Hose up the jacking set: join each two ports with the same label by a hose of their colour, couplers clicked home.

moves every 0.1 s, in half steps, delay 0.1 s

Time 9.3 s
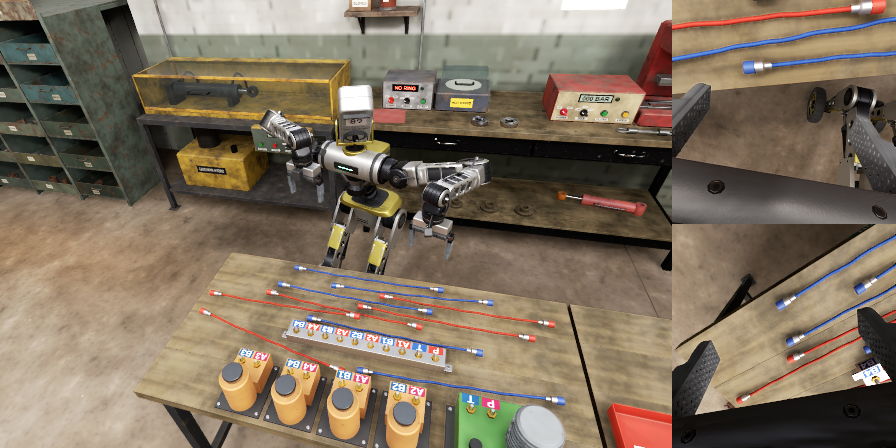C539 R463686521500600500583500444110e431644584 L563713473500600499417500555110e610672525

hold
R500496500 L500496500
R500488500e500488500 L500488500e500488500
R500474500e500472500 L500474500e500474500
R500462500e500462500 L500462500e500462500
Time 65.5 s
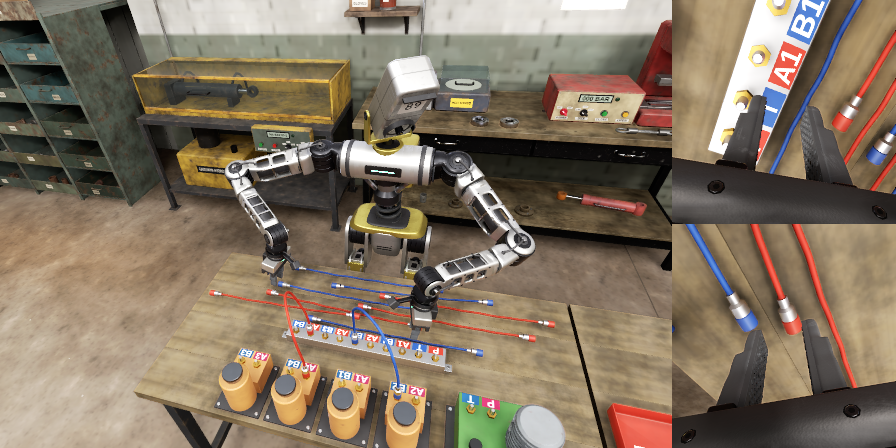C539 R432744474478597509460500408029e406668526 L543741419499600499513501599029e612686443

R480534506512490528500 L518540582490522446500
R486528504508492523500 L515544569488520450500e436514487
R492520503507494517500 L512538550490516461500e441498484
R496514501505496511500 L509526528494510473500e457490486
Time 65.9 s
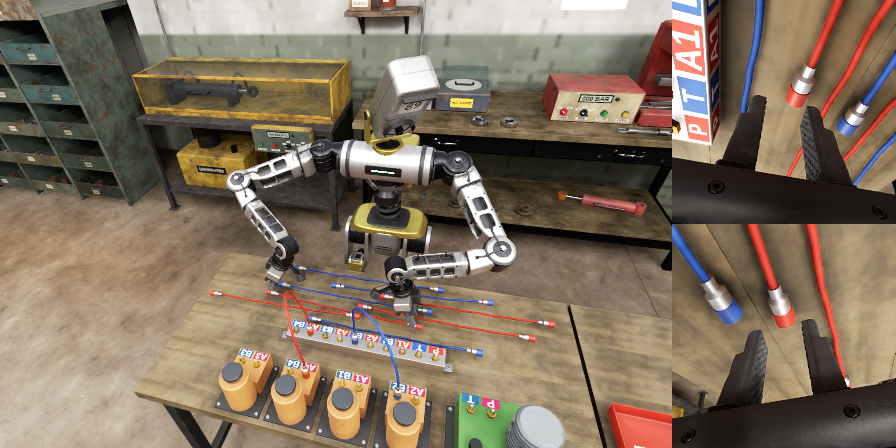C539 R429750475460591514466500406029e409672519 L547749434534593489528501596029e600688440

L504514514e478494493
L501506504501502497500
R501500502
hold
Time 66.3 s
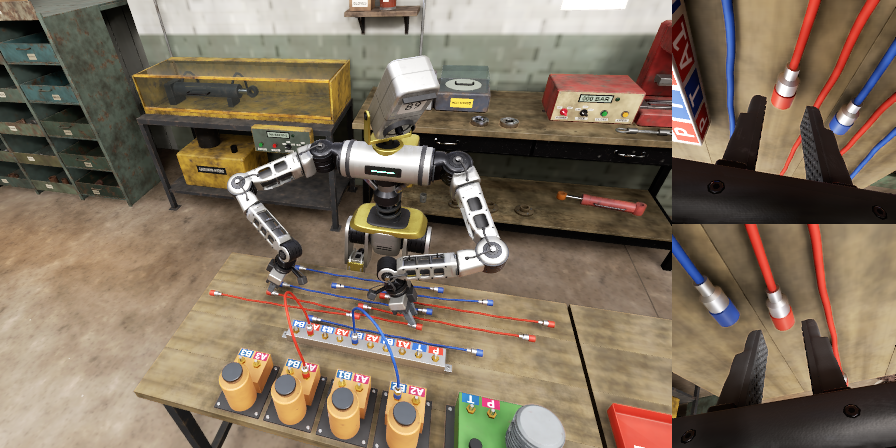C539 R429751475458590515467500406029e409672518 L547751436539591488530500595029e597688439

hold
hold
R498520501508498523500e519518456 L501520502499502498500
R499540503515498543500e539538421 L502538503498504494500
R502540499512498535500 L501542502499504496500
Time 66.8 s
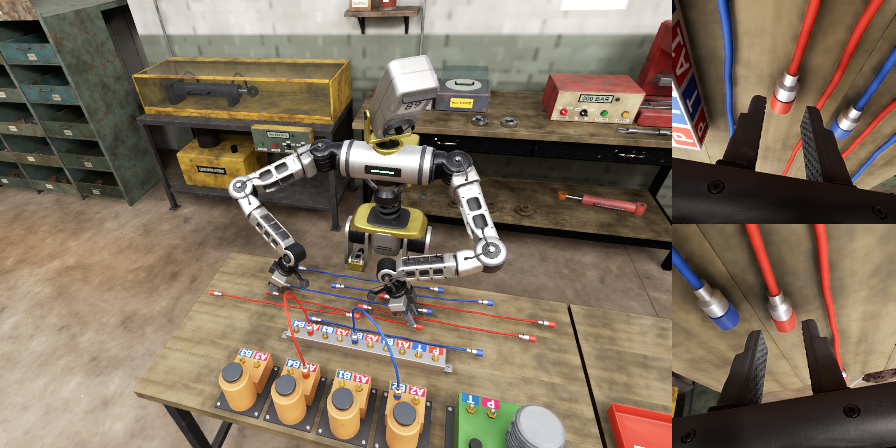C539 R429755476445581519468500405029e413676510 L548755436541590487531500595029e595689440

R502532499505498518500 L500532500
R501522502 L499520503
R500512500500500500471 L500512500500500500471
hold
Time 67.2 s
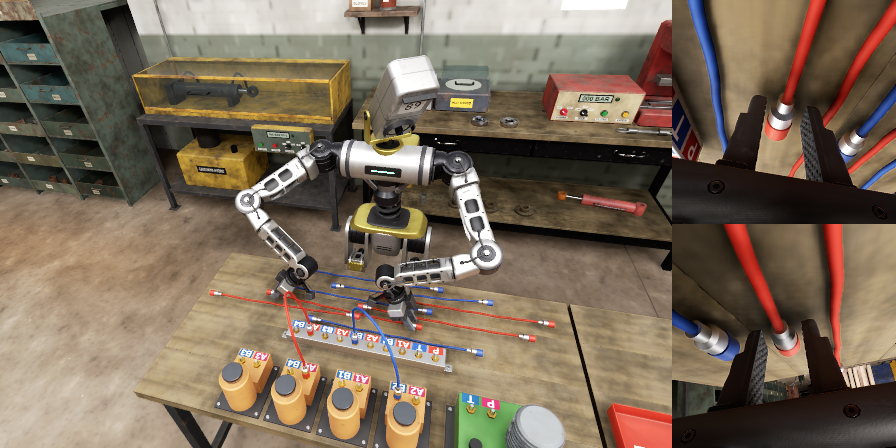C539 R429760476438576520468500405017e417680505 L548760436541590486532500595023e595692441

R500502500500500500500
hold
hold
hold
R516486492496512491500 L497484495503496512500
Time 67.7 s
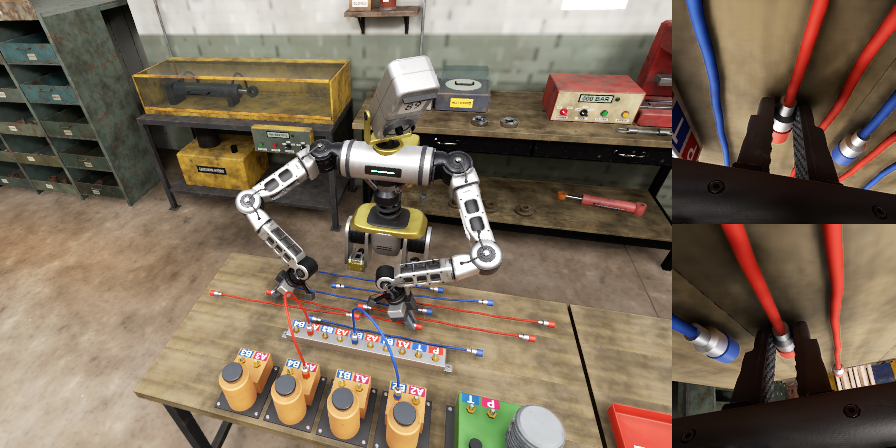C539 R429760476438576520468500405016e417681505 L548761436541590486532500595016e595692441

R534470482491524479500 L495466489508492526500
R557454469486536471500 L494448480511490538500
R571450459481546467500 L493440476514488546500
R581454453477550465500 L492436470514484553500
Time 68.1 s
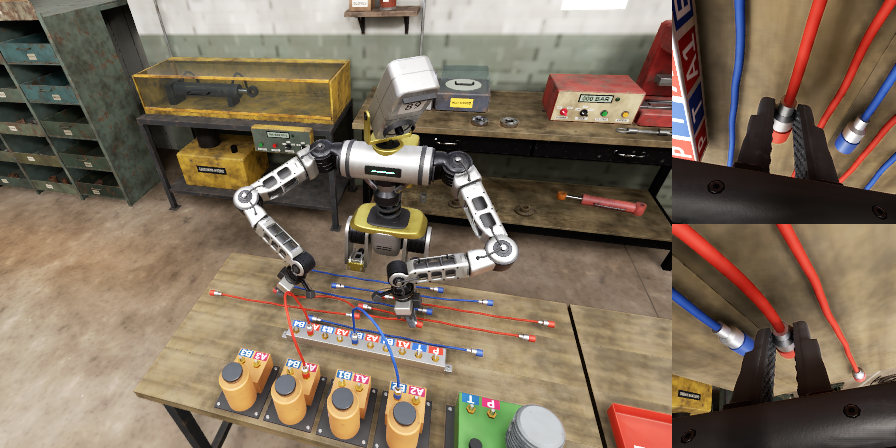C539 R440752470460588525445499417016e416678505 L546750432516599496525500597016e609686441

R585462450473550467500 L493436464513484556500
R589468450471548471500 L493442457512484557500
R593474448469546475500 L493448450510484558500
R593480445466546477500 L496458440508484559500
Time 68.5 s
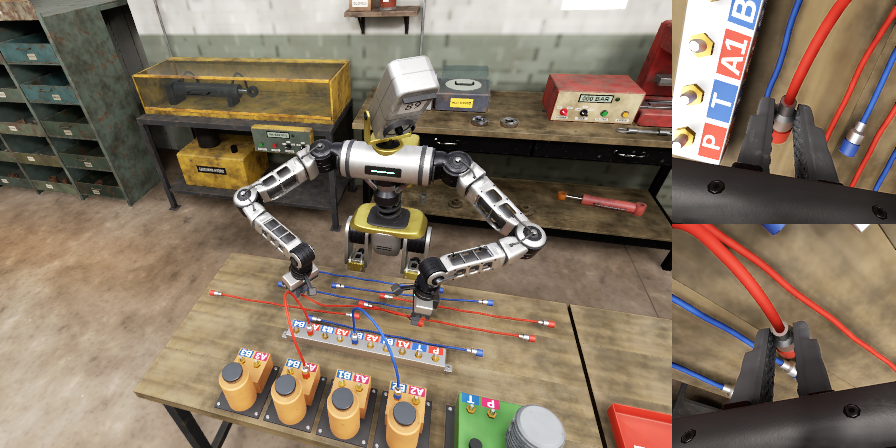C539 R459744459489598514418499442016e417678503 L545737423473596504513500599016e626681448

R593484445465546480500 L499466433506484559500
R593488445464546483500 L500476425503484555500
R594490442464546486500 L501484420502482554500
R595492441463546491500 L503490414500482550500e503518512
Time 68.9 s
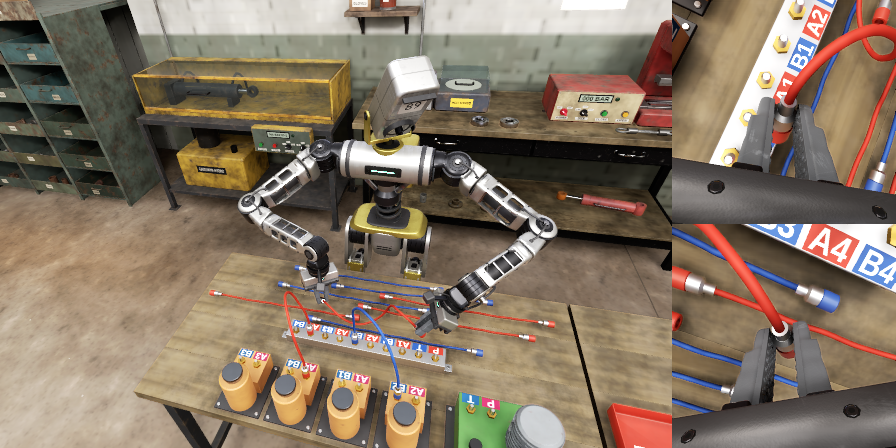C539 R480741447503599489403500474016e422683498 L545732407436577501501499600016e633683455

R593492440461546495500 L502492410498482547500e488528503
R590492440460546498500 L503492407496482541500
R585494436460548501500 L504494406496482534500
R578494433457552505500e598526442 L494496405496480527500
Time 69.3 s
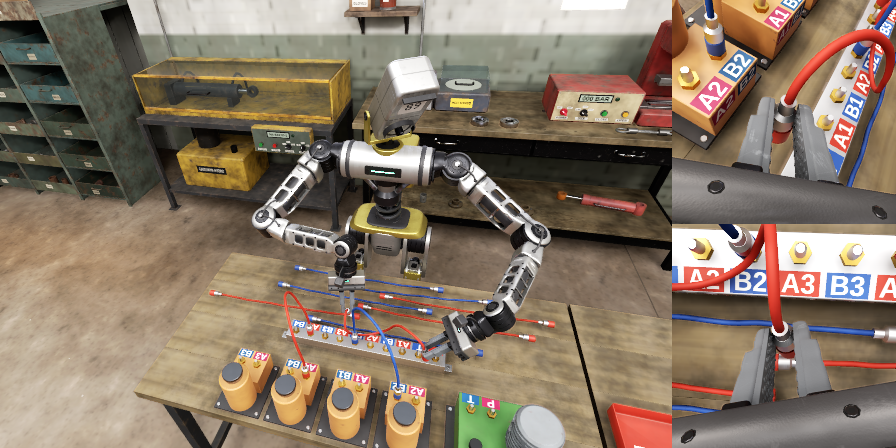C539 R500740433495592460400499509016e437691487 L546730386416553490488500599016e628690454

R570492432455554508500e607500433 L482500409497480521500
R551492429457552515500e612476430 L471498421496480515500
R533494430459550518500e610464438 L464498435497480509500
R512492446467540515500e586466459 L462496458499482506500
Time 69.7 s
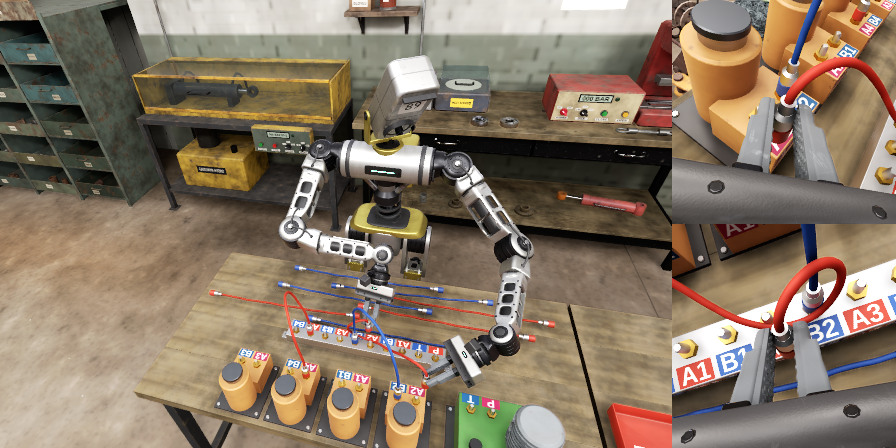C539 R512739418467573440412499547016e462688473 L541730369413542475473500596016e615694449

R497492466478526510500e552474477 L467498479499488503500
R492498484491512504500e522486490 L478498493
R497500495498504501500
R500500500
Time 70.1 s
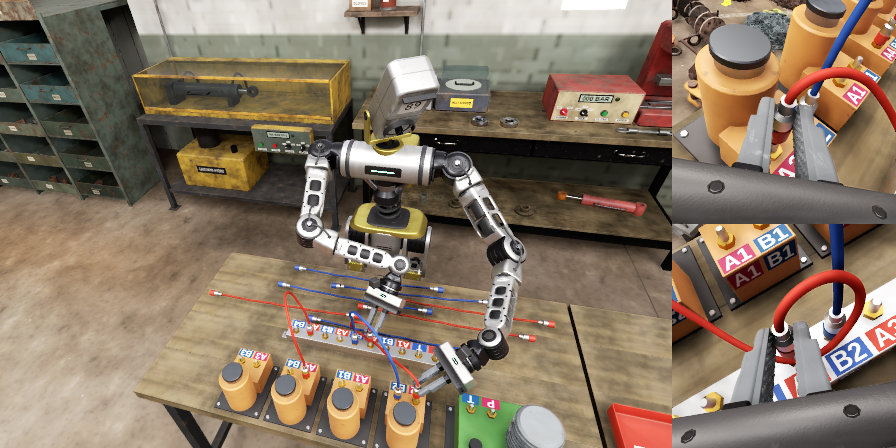C539 R511738413456565438418500558016e469684470 L536730366414541471468500595016e612695448

hold
hold
hold
hold
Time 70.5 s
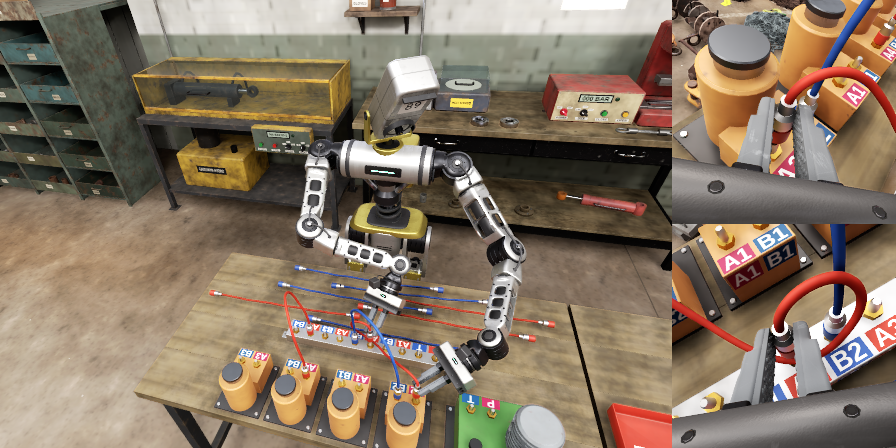C539 R511738414456565438418500558016e469684470 L537730366413541471468500595016e612695448

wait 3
R501508502497500502500 L500508500
R501516502495500503500e511498498 L500516500
R501518502e511494495 L500516500
R500514500e507492496 L501512497
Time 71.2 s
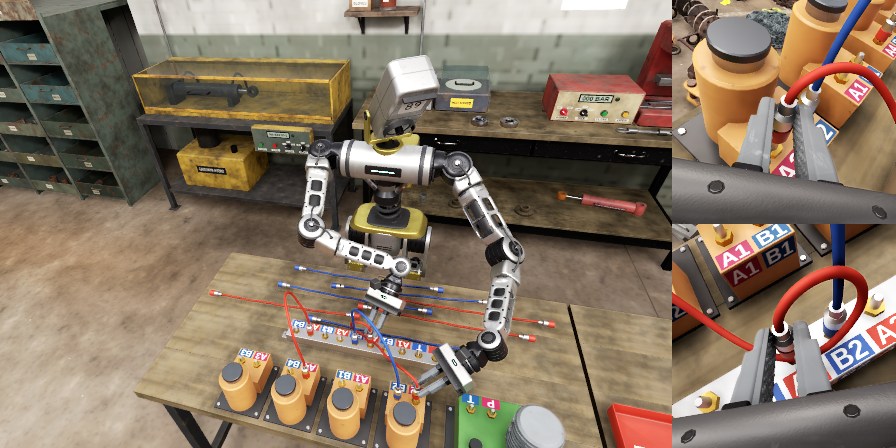C539 R511741414455563437418500558016e470684470 L537732366413541471468500595016e611696448

R500514500e507492496 L500514500
R500514500e508496497 L500514500
Re506500498
R500504500 L497504499500498500500
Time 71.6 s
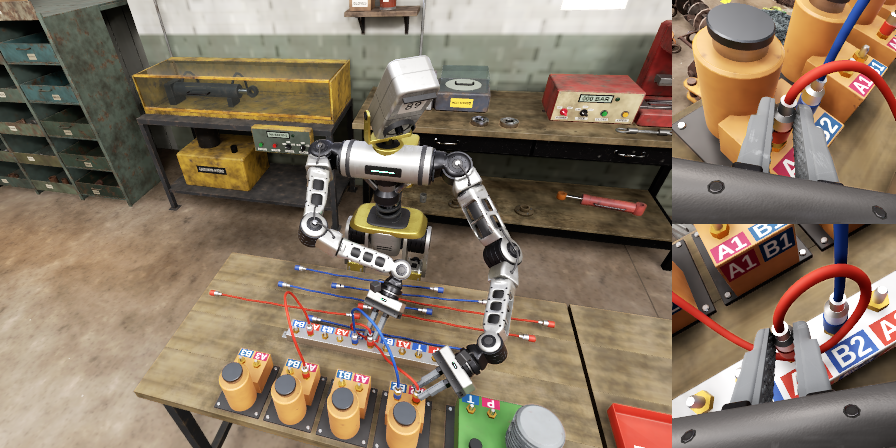C539 R511743414455563437418500558016e471683469 L537735366413541471468500595016e610697448

hold
hold
R501522502503500498500e506498498 L500516500502500499500
R501538502e513500498 L501534502501500497500
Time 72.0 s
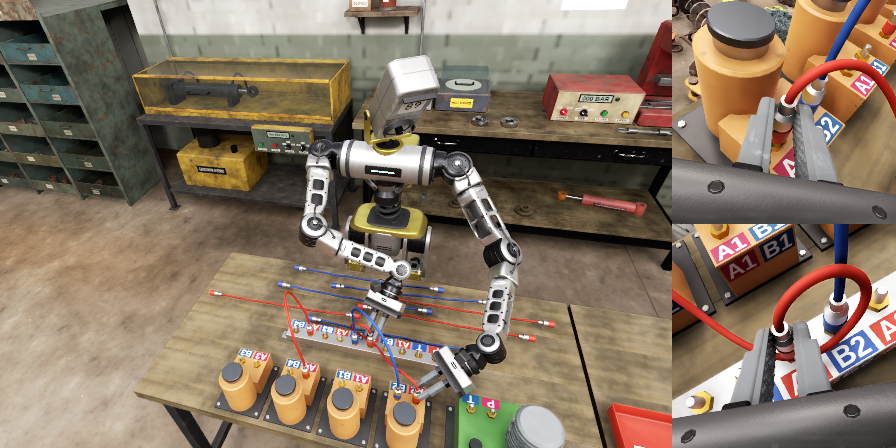C539 R511743414455563436418500558016e472682469 L537736366414541470467500594016e609697448

R501550504508500497500e511508502 L503540501502500496500
R502562506513498494500 L503550501504502492500
R503564508 L503554501505502489500
R503548508 L503550501505500489500
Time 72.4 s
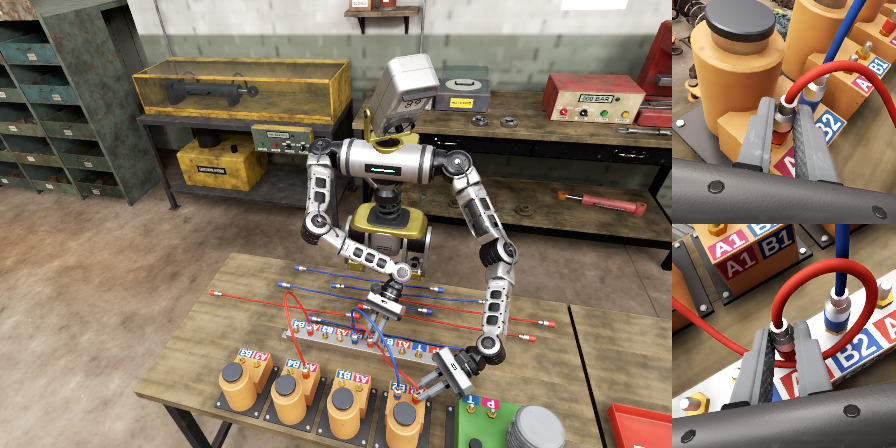C539 R511745414454561435418501558016e474682469 L537736366413540470468501595016e607697448

R501530504513500494500 L502534499506500494500
R499512503509500496500e497488495 L500516500503500498500
R498506501e496480493 L499510498
R498504501506500498500e499484496 L499508498
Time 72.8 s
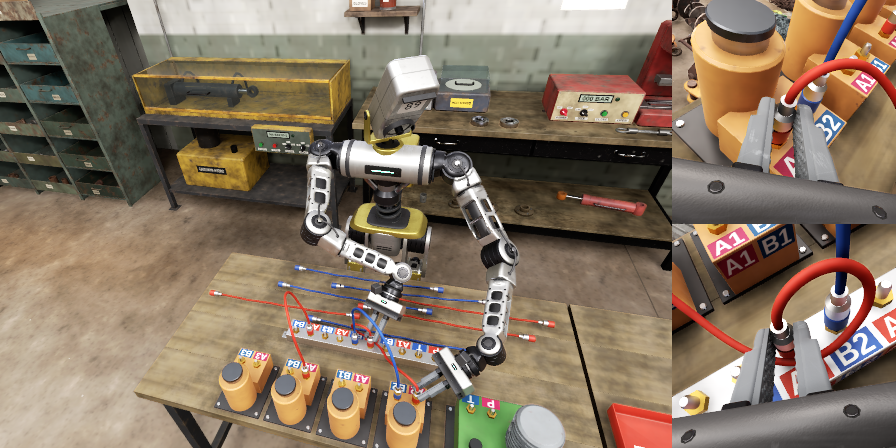C539 R511745414455562436418500558016e474680468 L537736366413539470468500595016e609698448

Re501490497
R498502501
hold
hold
R499516503503500498500 L500520500502500496500
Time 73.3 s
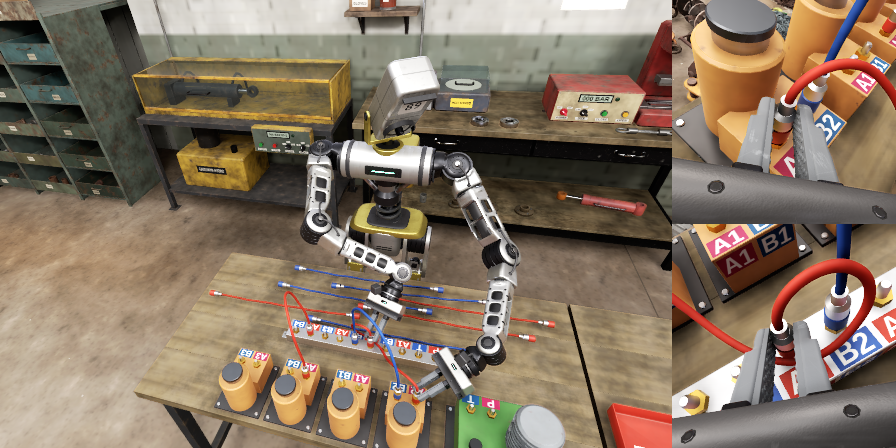C539 R511745414455563436418500558016e474679467 L537736366413540470468500595016e609698448

R501530504507500496500 L503534501503500493500
R501548504510500493500 L504552502503500491500
R502564506512500492500 L504568502506500487500
R502568506 L506574501
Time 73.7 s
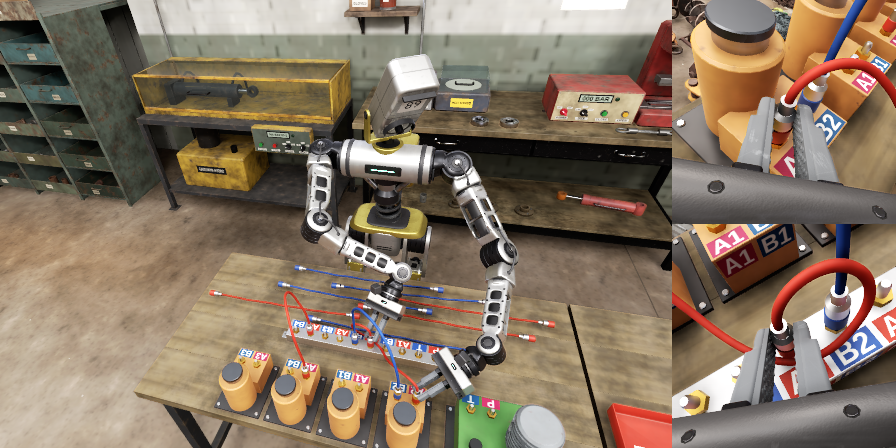C539 R512745414455562436419501558016e475680468 L537736366413540470467501595016e607698448

R502564506 L506570501508500487500
R501538504514498493500 L500542500506500491500
R499510488503500501500 L499514488502500499500
hold
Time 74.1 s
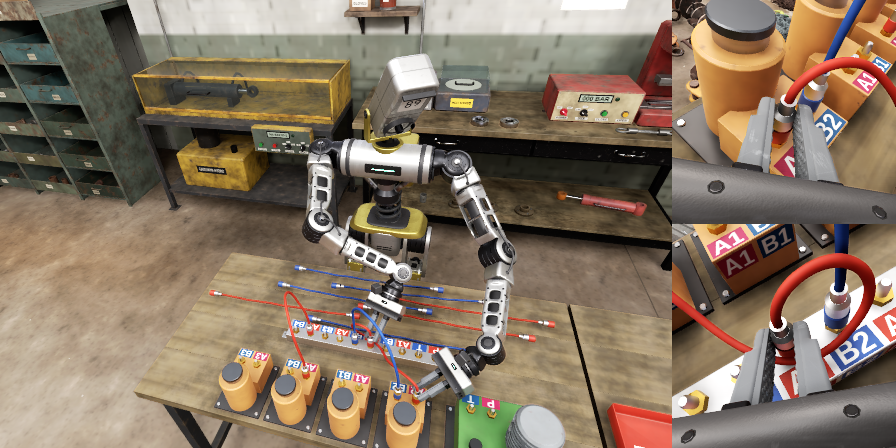C539 R512745414454561435419501558016e475680468 L537737366413539470467500594016e608699448

hold
hold
hold
R499504496 L499506496500500500500
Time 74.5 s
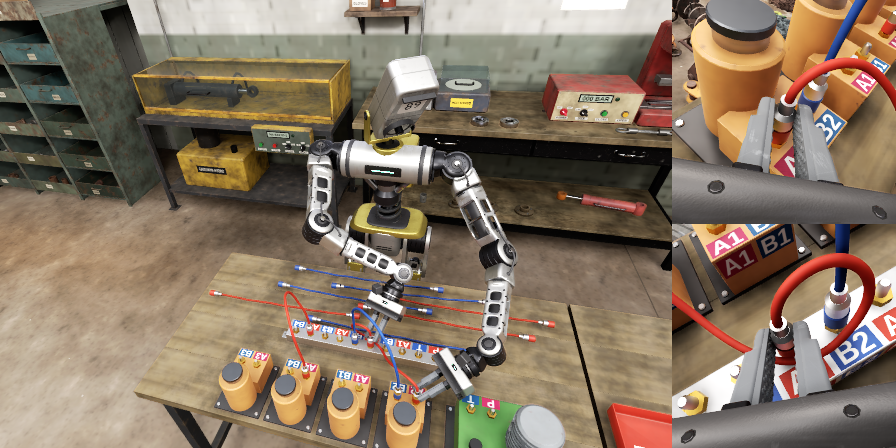C539 R512745414453561435419500559016e476680468 L537737366413539470468500595016e608699448

hold
hold
R501504494500500500500
R499502498 L499502498500500500500
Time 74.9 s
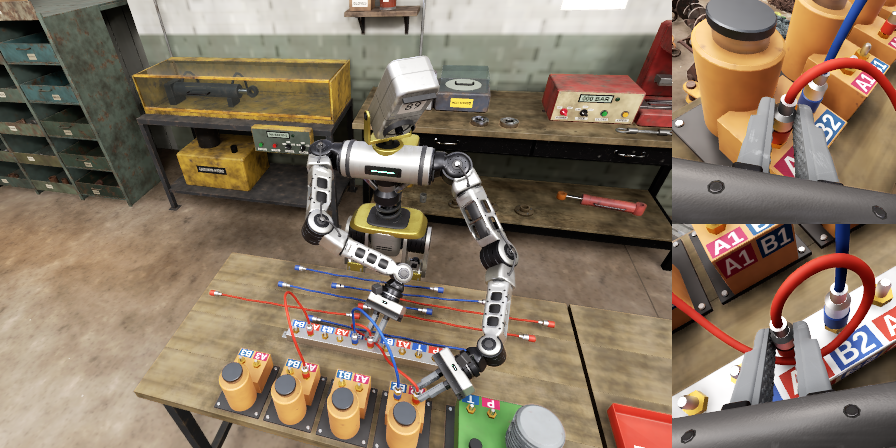C539 R512745414453561436419500559016e475680467 L537737366413538470468500595016e608699448

hold
hold
hold
R500500500 L500500500
hold
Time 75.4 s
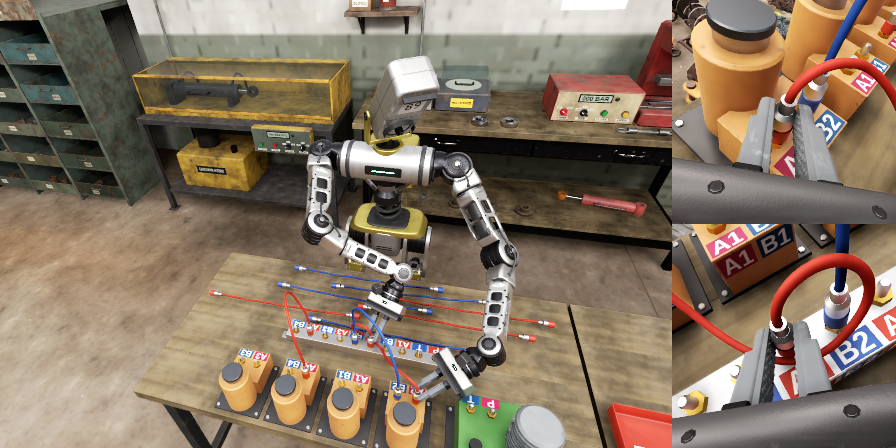C539 R512745414454561436419500558016e475680467 L537737366413538470468500595016e609699449

hold
hold
R500500500500500500513 L500500500500500500513
hold
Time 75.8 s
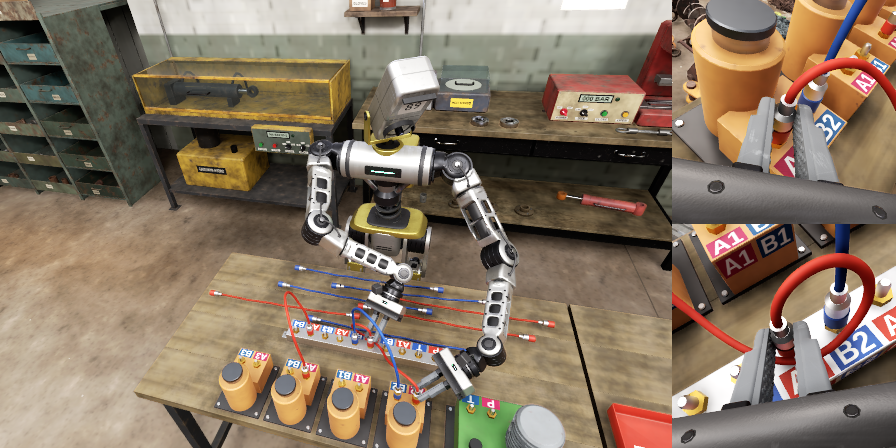C539 R512745414454561436419500558018e475680467 L537737366413538470468500595019e609699449

hold
L500502500
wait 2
R506496513503496498500 L519498507502500492500
R513490530507488496500 L540494517503502486500
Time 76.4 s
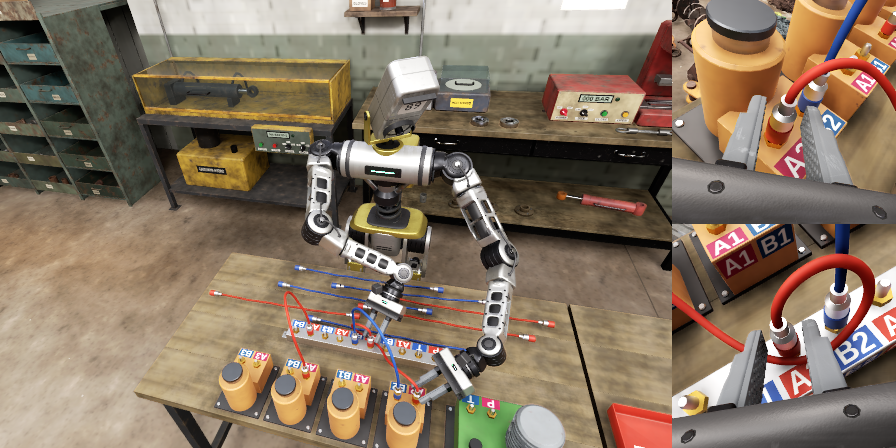C539 R512745414454561436419500558029e475680467 L537737366413539470468500595029e609699449

R511482553515474490500 L564490541506506479500
R501478574523462487500 L574490568509510470500
R489482580530454487500 L577494583510512462500
R479490579535448488500 L576500589513514458500
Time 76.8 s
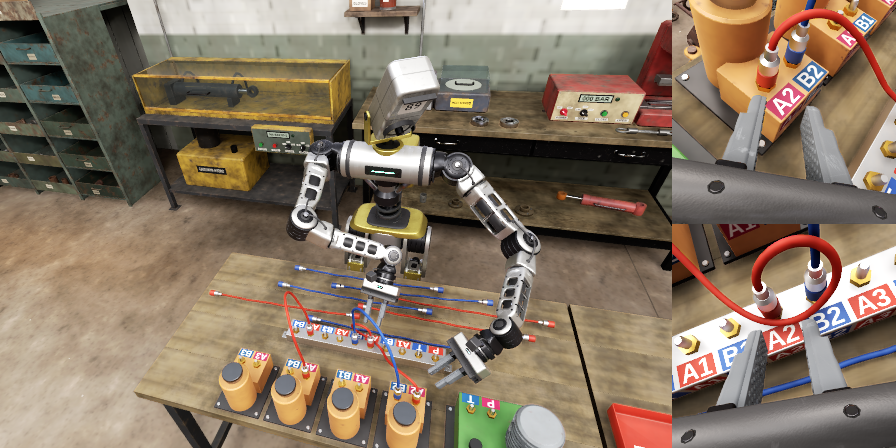C539 R512741429477575437406500534029e458673468 L553734380423560478474501596029e629690455

R474496575539444490500e399448532 L575504590512514456500e569436528
R470498573539444493500e409446537 L572506589510514454500e558440529
R469500572539444498500e425448538 L570508593509514453500e548446528
R466502568540444502500e440448536 L568510591508514451500
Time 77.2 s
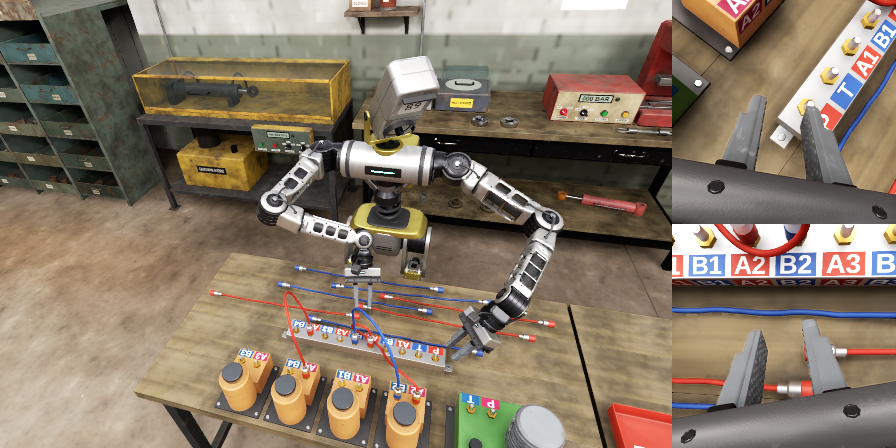C539 R506740445503591458400500493029e439661476 L569736399446583490483501599029e642677461

R466504564539444508500 L568512591507514452500
R466506564538444510500 L568514591507516452500
R467508563539444515500 L567516590505516451500
R468510560537442519500 L566516588503516450500
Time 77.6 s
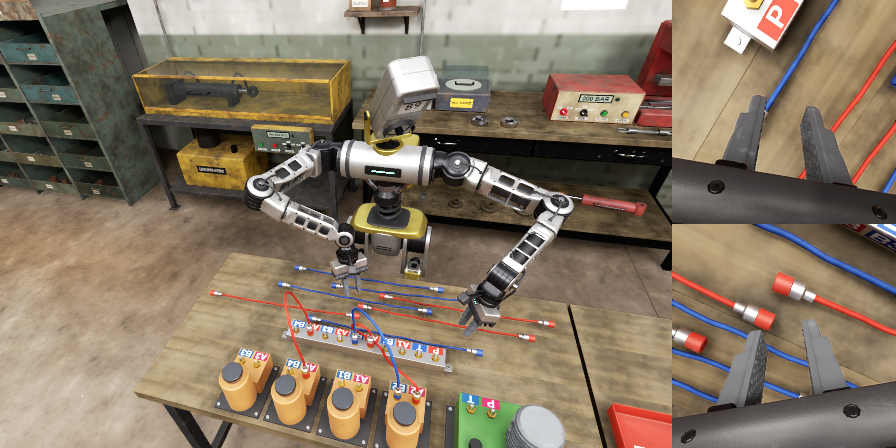C539 R498741459507599488412500453029e433653480 L583738419478598498494501600029e648670467

R470514556533442524500 L567520590502516448500
R472518555531442528500 L567522590500514447500
R473522554527440530500e552494465 L565526586498516446500
R476526550524442532500e561502462 L564530585498516446500
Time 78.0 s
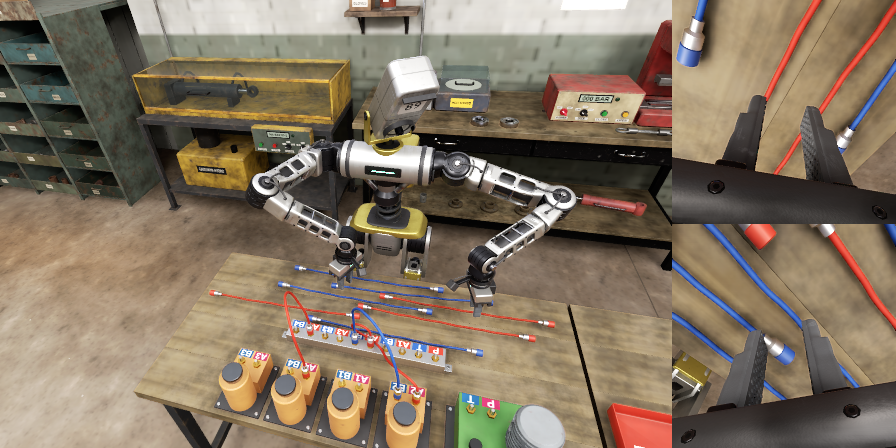C539 R492745471487599510441500420029e440650475 L597743439517599498506501600029e650669471

R478528543521444534500 L561536580496514447500
R484528537515450533500 L554536570495514450500
R490524524509462525500 L539530551496512462500
R494518516504474517500 L526524531495508474500
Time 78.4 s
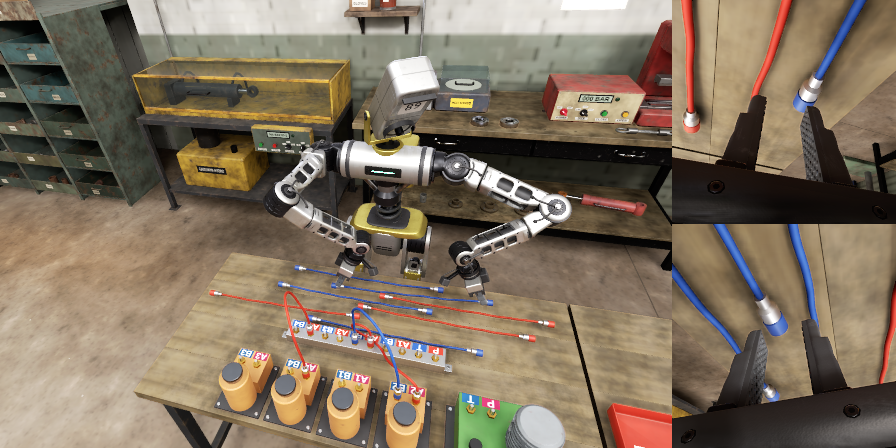C539 R488751479461591511474501404029e454654468 L609751454549587492516500599029e648676470

R496510508501486509500 L513514516497504485500
hold
hold
hold
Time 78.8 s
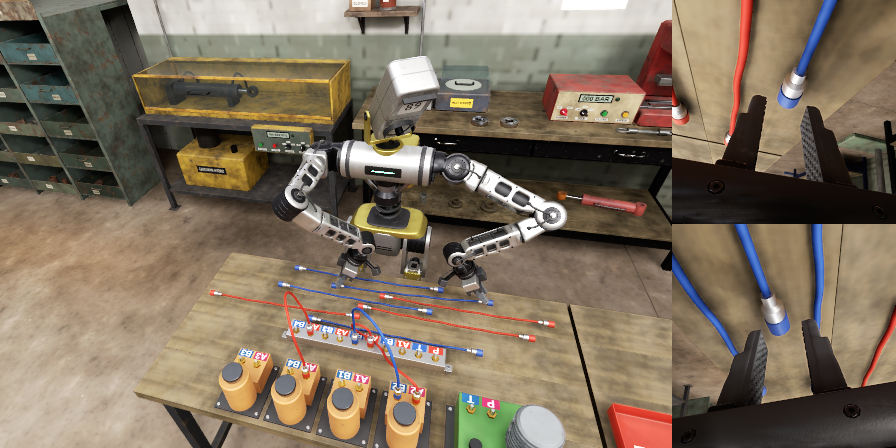C539 R488752480456590509480500402029e458656467 L610752456555583490518500598029e646679469

hold
R501516504506500523500 L502514503500502500500
R501532509510500544500e577574485 L504528509
R506534508507500536500e551588497 L506534508502502499500
R503528505502500518500e514568507 L503530505
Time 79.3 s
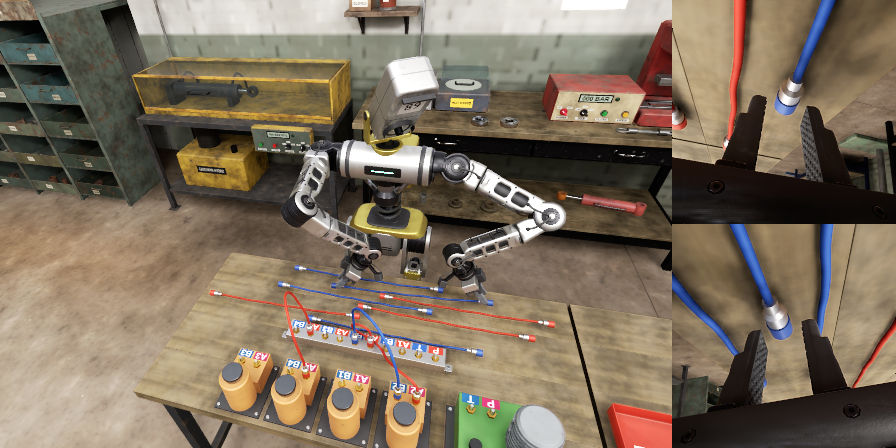C539 R488756481443581512480501402029e466663465 L611755457555583489519500598029e646680469

R499522503500500507500 L498520501
R500514500501500502471 L498512501500500500471
hold
L500502500
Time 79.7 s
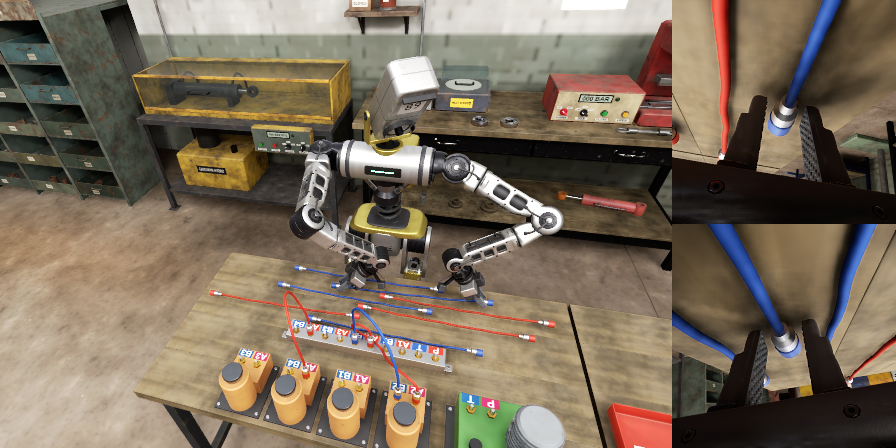C539 R488760482436575514479501402017e468673466 L611760457555582489520500598016e645683469

hold
hold
hold
R509486492497504488500 L493480490503496515500
R518470481494508473500 L487456477504490531500
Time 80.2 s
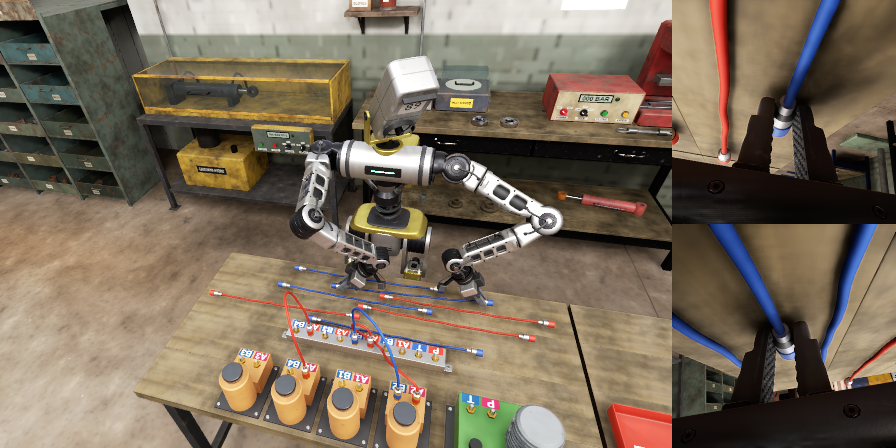C539 R488760481437576514479501402016e468673466 L611760457555583490519499598016e645683469

R529456468488510457500 L479434461507486546500
R537448458484512448500 L471424450509484557500
R543448449484514443500 L468422437507484560500
R546454443483516442500 L467430429503482563500
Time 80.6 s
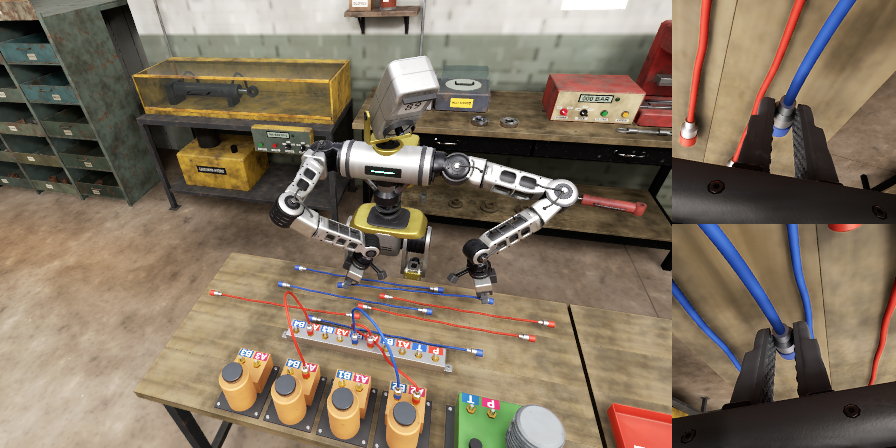C539 R497749472472596509470500405016e449660470 L605743446516599499507500600016e655662478

R549462436479516444500 L467442419502482564500
R550470431478514445500 L464450411501482562500
R550478428477514448500 L464462404500484560500
R551484425477514451500 L465474398496484558500
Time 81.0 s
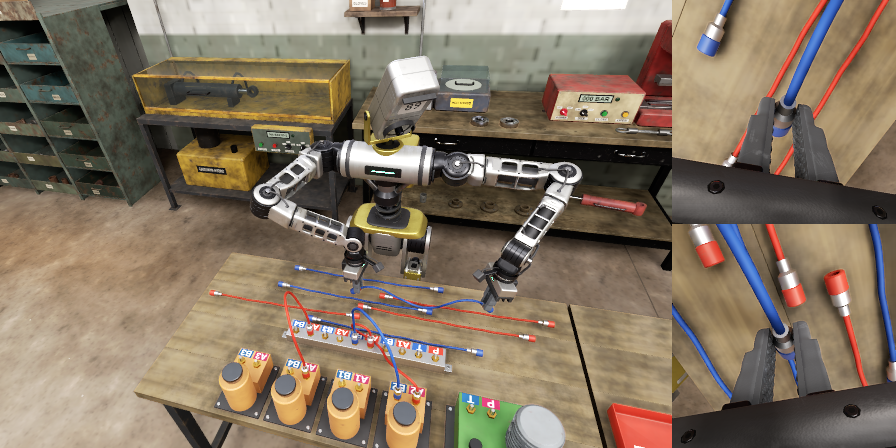C539 R507742458514599494459500409016e435661478 L598732427470596499494499600016e656657482

R553488421477514451500 L465480394493484555500
R555490417476514453500e488540515 L465484394493484550500
R556492414478514460500e504536502 L464486392494484545500
R557494416478516464500 L465488391493482541500e467546447
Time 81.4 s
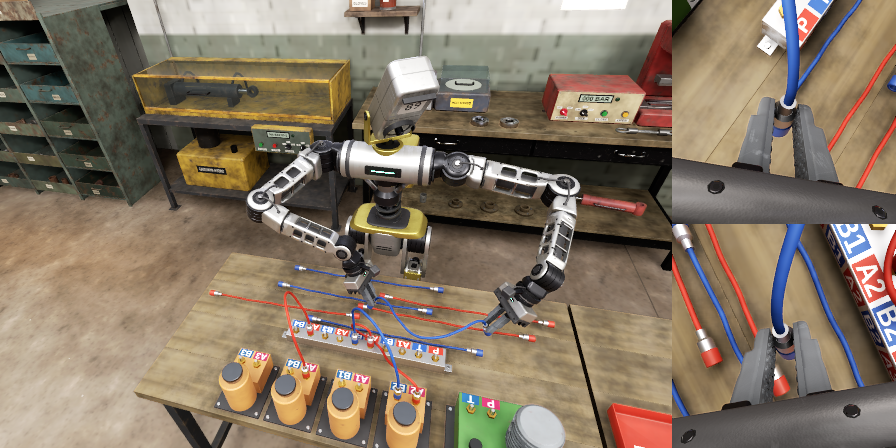C539 R519739440544586475450501413016e433668481 L591728403438577489482500598016e652665473

R559496415479516468500 L464490389493482533500e458544441
R560496414481516475500 L461490389492482527500e451544441
R563498414485518481500 L460492390493482522500e442544438
R564500416489518483500 L456496392495482518500e433542439
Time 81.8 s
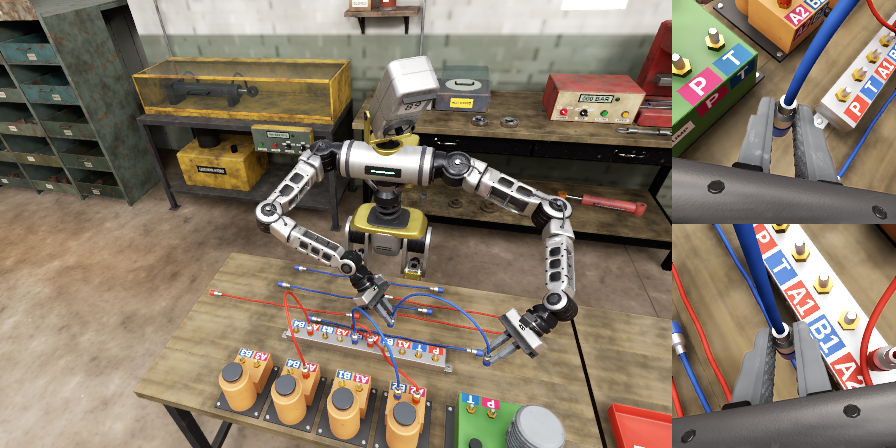C539 R532738421556572458440500420016e441678478 L583726378425561475469501595016e641675460

R565500421491518489500 L445496400496482512500e428532440
R560498428493516493500 L439498413497482509500e431522447
R548498449495514496500 L446498440499484506500
R534500468499510498500 L458500466499488503500
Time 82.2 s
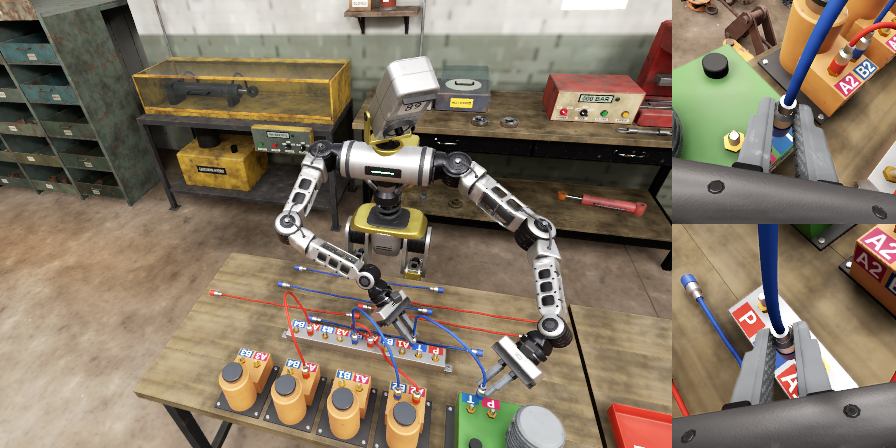C539 R544738406555565448431500428016e455684473 L572725359424554464457500590016e627680448

R519500485 L476500485
hold
hold
hold
L499500503
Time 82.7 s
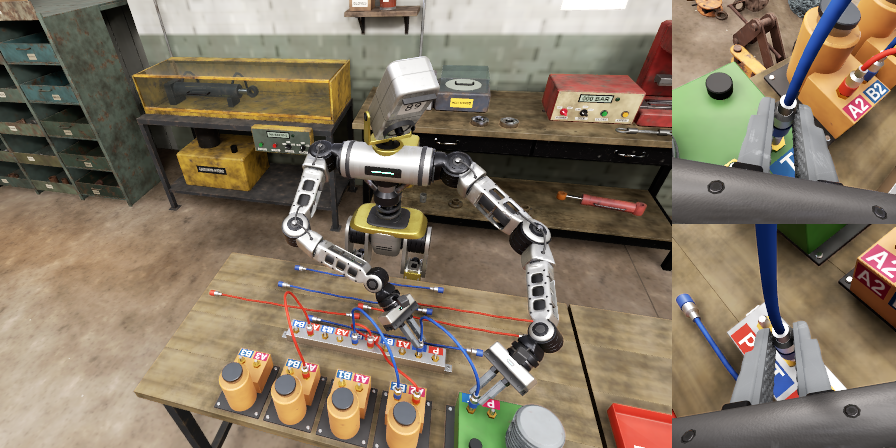C539 R547738404554565447429501429016e459685472 L569725357425554462455500589016e625680447

hold
hold
R501508502496500498500 L501508502503500493500
R501518502495500496500 L501516502505500489500
R498518501 L498516501504500492500
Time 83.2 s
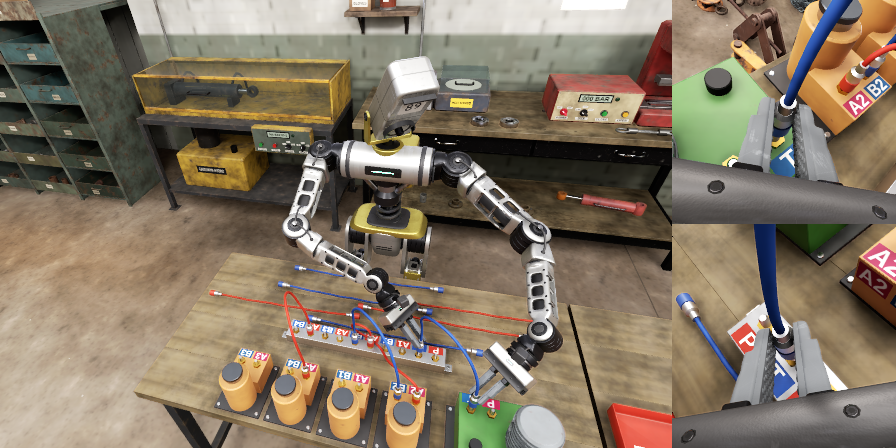C539 R547739404555564446430500429016e459686473 L569726357426557463455500589016e625680447

R499514498 L500514500
R500514500 L500514500
R501514502 L500514500
R500508500 L500508500
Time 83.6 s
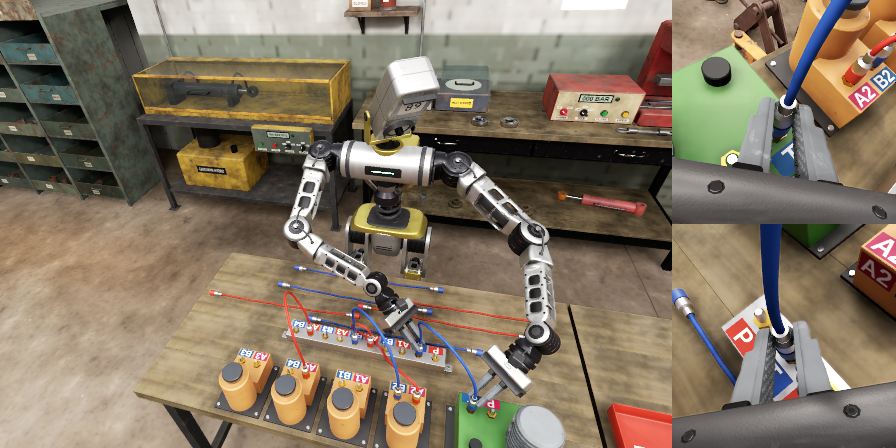C539 R547743404555563446429500429016e459689474 L569730357428559464455500589016e623681446

hold
L500500500
hold
R500504500 L500504500
R498518501501500502500 L501518502501500497500
